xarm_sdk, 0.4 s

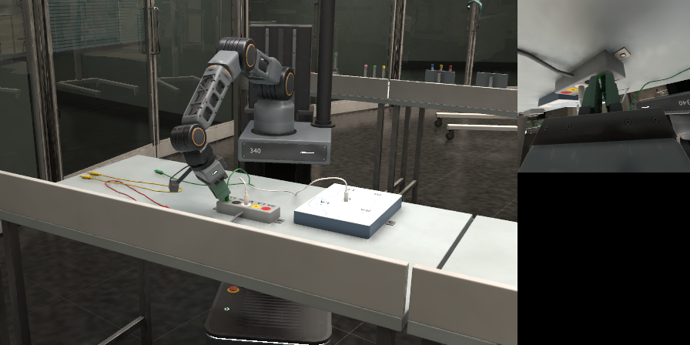R 551 -95 61, -30 40 -87, -80 -60 0, 10. Base. Camera 2110 188 598, -95 -11 -29, -12 99 1
arm.set_servo_cartesian([550.8, -95.5, 60.9, 180.0, 29.9, -53.1])
arm.set_gripper_position(94)
base.move(0.0, 0.0, 0.0)

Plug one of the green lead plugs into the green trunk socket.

arm.set_servo_cartesian([550.8, -95.6, 60.8, 180.0, 30.1, -53.2])
arm.set_gripper_position(229)
